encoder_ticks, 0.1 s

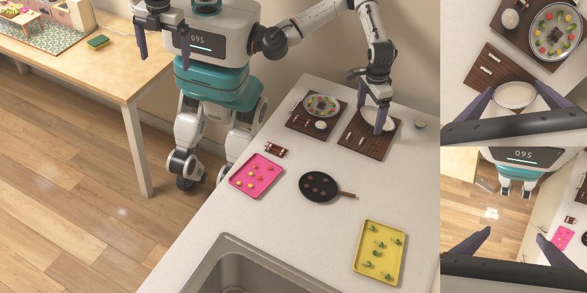R joints 151 3 -114 69 -28 99 -122, 373 4 278, 0 0 -100, 0 100 0, 128. L joints 57 142 -65 114 107 -83 103, 111 609 47, -7 11 -99, -81 -58 -1, 117. Torso joints 288. Base. Camera 1239 559 991, -63 -27 -73, -40 92 0
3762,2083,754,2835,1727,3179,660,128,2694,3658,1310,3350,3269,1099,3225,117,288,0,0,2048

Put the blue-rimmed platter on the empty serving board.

3763,2084,754,2837,1727,3178,660,128,2717,3644,1300,3350,3250,1081,3233,107,288,0,0,2048
